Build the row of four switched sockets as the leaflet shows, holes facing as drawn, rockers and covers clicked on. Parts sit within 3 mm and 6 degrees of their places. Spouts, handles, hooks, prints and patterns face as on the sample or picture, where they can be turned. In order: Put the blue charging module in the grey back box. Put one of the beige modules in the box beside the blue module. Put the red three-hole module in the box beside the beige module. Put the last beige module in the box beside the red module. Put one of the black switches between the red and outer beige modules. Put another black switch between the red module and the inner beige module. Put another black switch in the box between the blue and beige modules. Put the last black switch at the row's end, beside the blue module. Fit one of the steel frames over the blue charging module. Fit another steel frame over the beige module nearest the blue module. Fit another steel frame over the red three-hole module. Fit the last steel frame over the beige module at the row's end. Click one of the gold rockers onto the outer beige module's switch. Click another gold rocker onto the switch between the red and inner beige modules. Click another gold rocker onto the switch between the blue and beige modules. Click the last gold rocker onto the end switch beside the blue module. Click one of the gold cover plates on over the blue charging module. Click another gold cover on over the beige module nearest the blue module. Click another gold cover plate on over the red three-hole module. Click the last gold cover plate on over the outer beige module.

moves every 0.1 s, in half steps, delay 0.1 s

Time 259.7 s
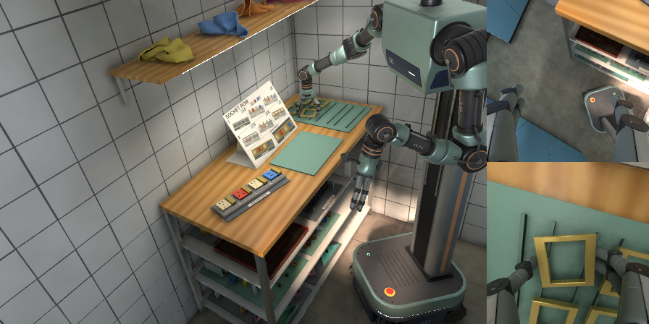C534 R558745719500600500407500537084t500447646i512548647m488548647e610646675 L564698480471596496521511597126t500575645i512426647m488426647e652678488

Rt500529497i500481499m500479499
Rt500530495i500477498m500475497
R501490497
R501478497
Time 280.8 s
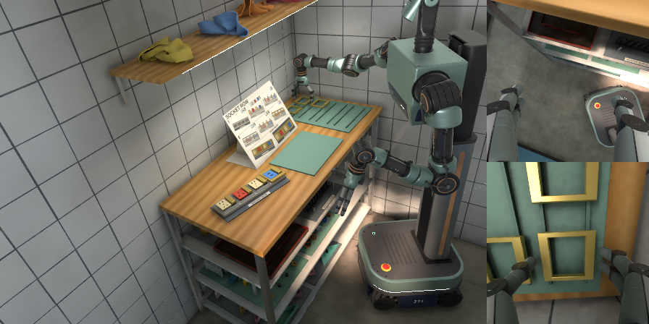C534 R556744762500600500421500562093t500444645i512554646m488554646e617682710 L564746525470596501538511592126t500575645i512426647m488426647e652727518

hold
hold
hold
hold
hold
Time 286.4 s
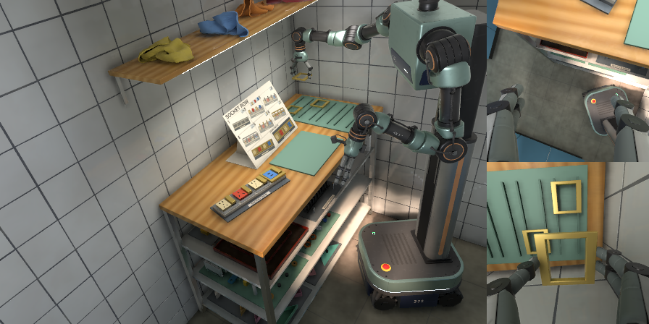C534 R555706759500600500423500564080t500450645i512547647m488547647e620647711 L564710526470596501538511592126t500575645i512426647m488426647e652690518

R491496398500550500500
R490496390497558499500
R488496389498560501500
R487498387498560501500
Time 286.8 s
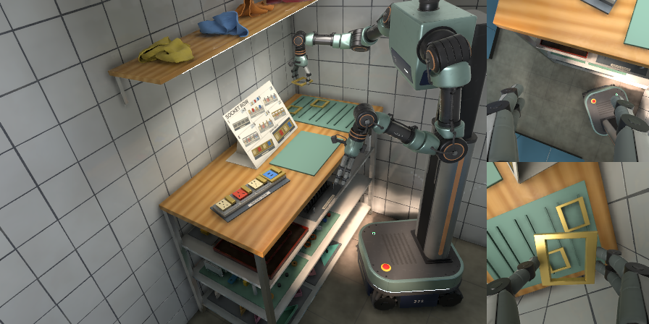C534 R553705739500600501448499585079t500450645i512547647m488547647e628652711 L564710526470596501538511592126t500575645i512426647m488426647e652690518

R488498389498560501500
R488498390498560501500
R490496394500554500500
R490496405499544498500
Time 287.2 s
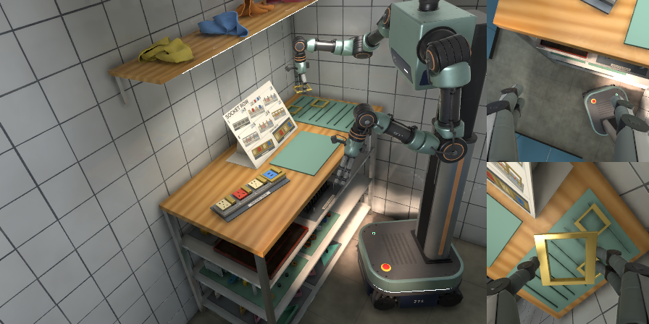C534 R550706716499600501489499599079t500450645i512547647m488547647e628660706 L564710526470596501538511592126t500575645i512426647m488426647e652690518

R491496428498528501500
R495498455
R500498478500502500500
hold
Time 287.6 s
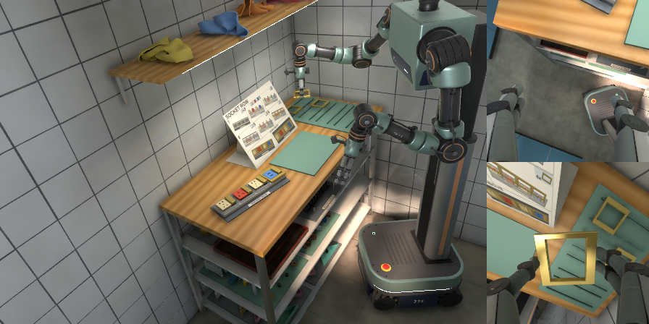C534 R548705700499600500511500599079t500450645i512547647m488547647e625667698 L564710525470596501538511592126t500575645i512426647m488426647e652690518

hold
hold
hold
B504506503
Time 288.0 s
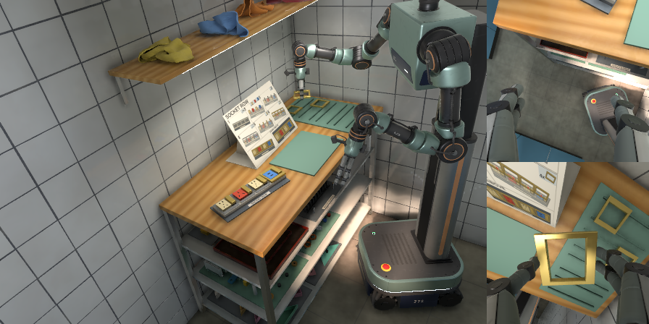C534 R548705700499600500511500599079t500450645i512547647m488547647e625668697 L564710526470596501538511592126t500575645i512426647m488426647e652690518

B511516507
R500496494 B518527513
B525538518
B530546521
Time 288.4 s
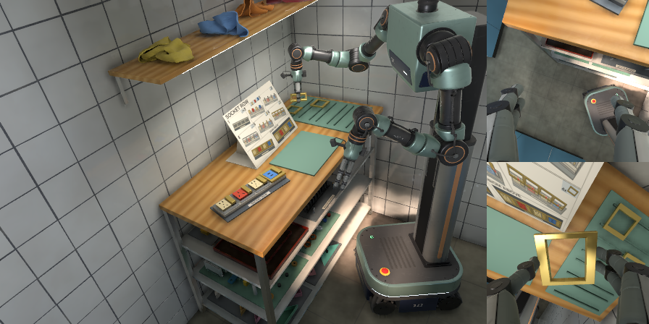C534 R540706690499600500508500600079t500450645i512547647m488547647e618668690 L561710516470595499535512593126t500575645i512426647m488426647e649690512

B534551523
B535553525
B534552525
B533551524
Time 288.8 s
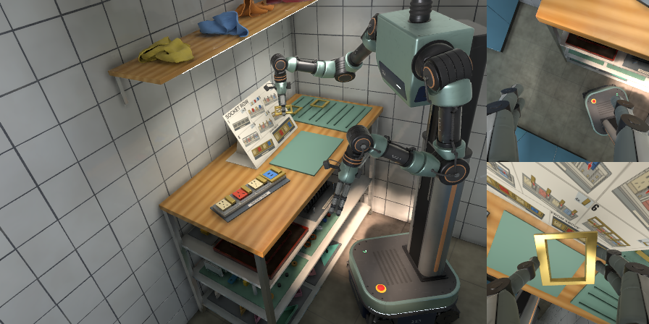C534 R517705658499600500501500600079t500450645i512547647m488547647e597668667 L550711486471596498528511595126t500575645i512426647m488426647e640690491

B529544521
B524538518
B518527513
B511516508
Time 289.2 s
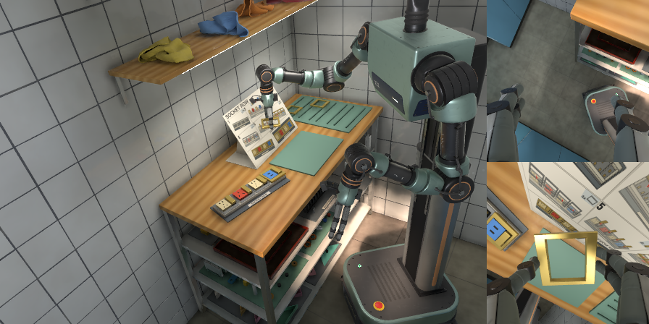C534 R501705631500600501495499600079t500450645i512547647m488547647e579668643 L544711461471596497523510597126t500575645i512426647m488426647e633690470

hold
hold
hold
hold
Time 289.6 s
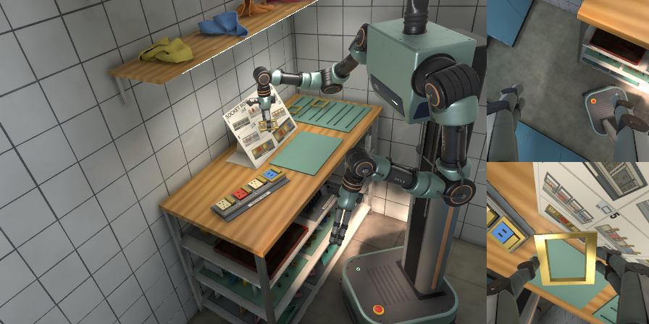C534 R499705628499600500494499600079t500450645i512547647m488547647e576668638 L544710459471595496522511597126t500575645i512426647m488426647e632690466

hold
hold
hold
hold
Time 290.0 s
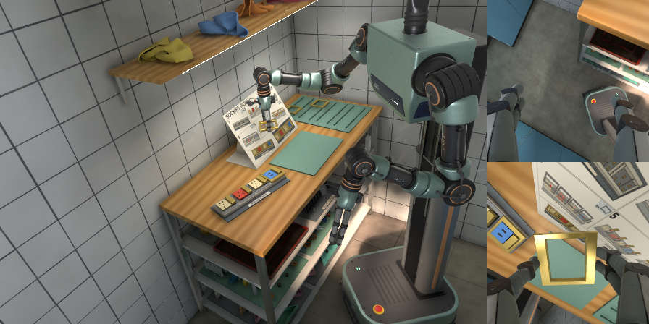C534 R499705627500600500494500600079t500450645i512547647m488547647e575668638 L544710459471596496522511597126t500575645i512426647m488426647e632690466

hold
hold
R499502486
R493508466500496500500
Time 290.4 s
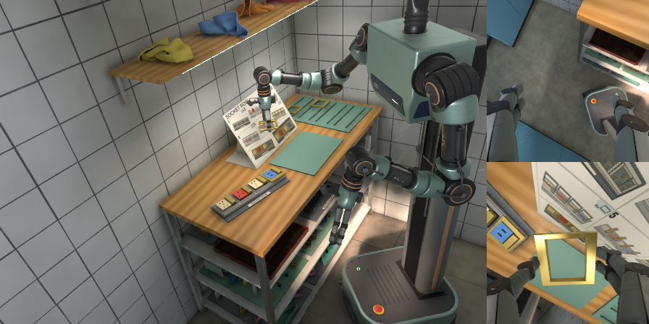C534 R499705628499600500494500600079t500450645i512547647m488547647e576668638 L544710459471595496522511597126t500575645i512426647m488426647e632690466

R485514441500488500500
R478520423500482500500
R475526406500474500500
R474530403500470500500
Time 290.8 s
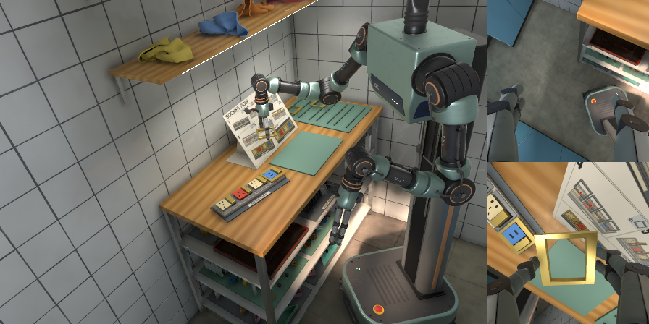C534 R495710615500600500484500599079t500450645i512547647m488547647e571674626 L544710459471596496522511597126t500575645i512426647m488426647e632690466

R473530399501470502500
R473528399501470502500
R473530399500468500500
R473530401500470500500
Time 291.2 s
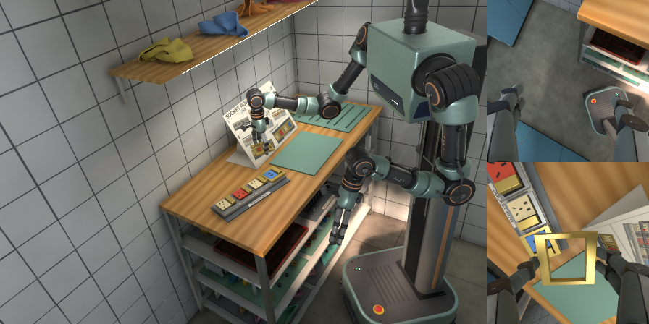C534 R489716593500600500462500593079t500450645i512547647m488547647e566679604 L544710459471596496522511597126t500575645i512426647m488426647e632690466

R473534401500470500500
R474538403501470502500
R478542418501474502500
R483546436500480500500
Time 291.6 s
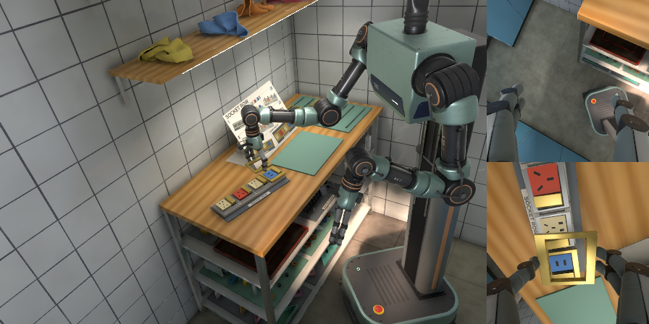C534 R483725572500600500443500582079t500450645i512547647m488547647e561678585 L544710459471596496522511597126t500575645i512426647m488426647e632690466

R489542461498488501500
R496532484
R500522496
R502510499
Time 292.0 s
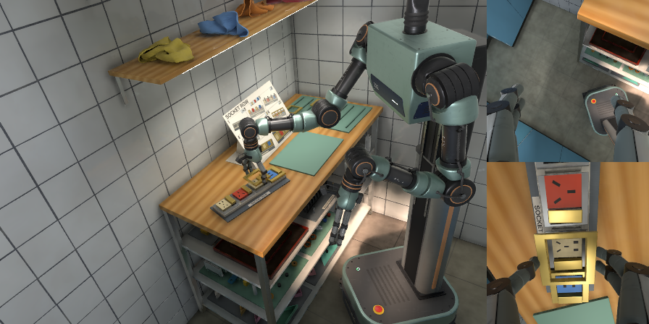C534 R480733565500600500437500577079t500450645i512547647m488547647e559675578 L544710459471596496522511597126t500575645i512426647m488426647e632690466

R502502499
hold
hold
R503498501
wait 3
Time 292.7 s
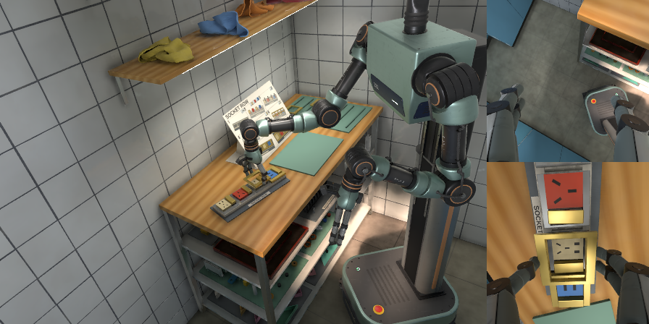C534 R480734565500600500437500578079t500450645i512547647m488547647e559675578 L544710459471596496522511597126t500575645i512426647m488426647e632690466

R501498504
hold
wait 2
R503504501500498500500
R503512501
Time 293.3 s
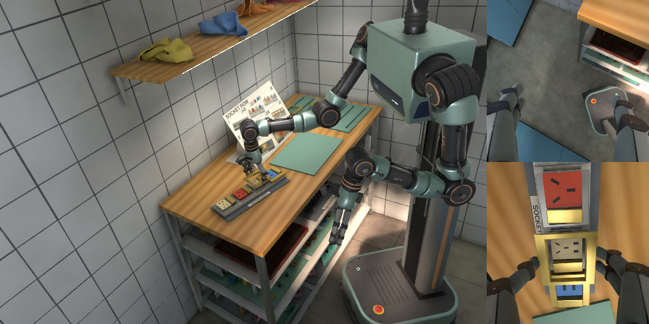C534 R480734565500600500437500578079t500450645i512547647m488547647e559675579 L544710459471596496522511597126t500575645i512426647m488426647e632690466

R503512501500498500500
R502510499
R500510500
R500512500
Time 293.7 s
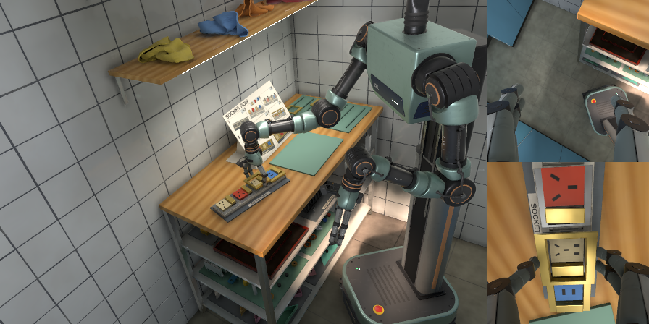C534 R480737565500600500436500577079t500450645i512547647m488547647e559675579 L544710459471596496522511597126t500575645i512426647m488426647e632690466

R502514499
R502516499
R503510501
hold
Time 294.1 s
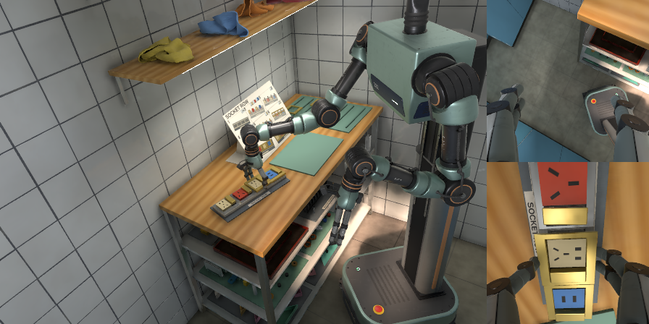C534 R480741565500600500436500577079t500450645i512547647m488547647e558675579 L544710459471596496522511597126t500575645i512426647m488426647e632690466

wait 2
Rt500544489i500465493m500465493
Rt500552484i500459490m500459490
R502500499t500554482i500457489m500457489
R502506499
R502512499
R503522501
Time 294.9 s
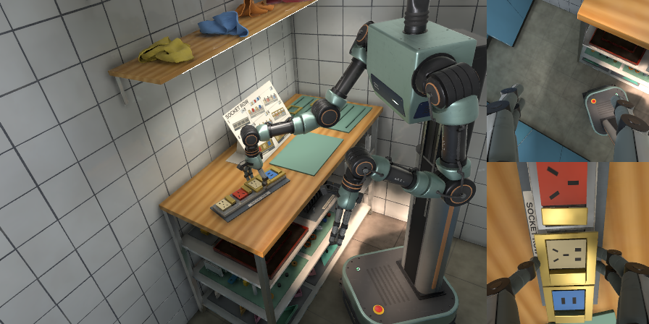C534 R480741565500600500436500577078t500451645i512547647m488547647e558675579 L544710459471595496522511597126t500575645i512426647m488426647e632690466

R503528501
R503534501
R503534501
R503534501
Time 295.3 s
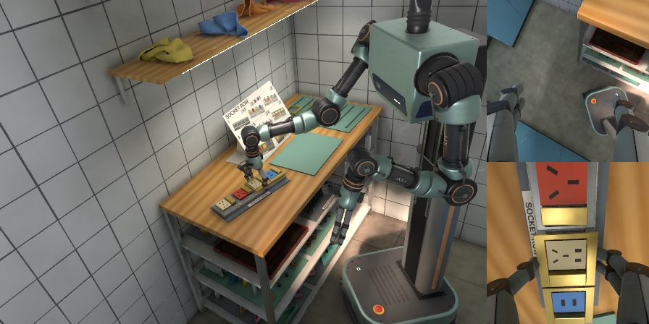C534 R480742565499600500436499577078t500450644i512546646m488546646e557674579 L545710459470595496522511597126t500575645i512426647m488426647e632690466

R503528501
R503518501
R504510500
R504502500
R503500501
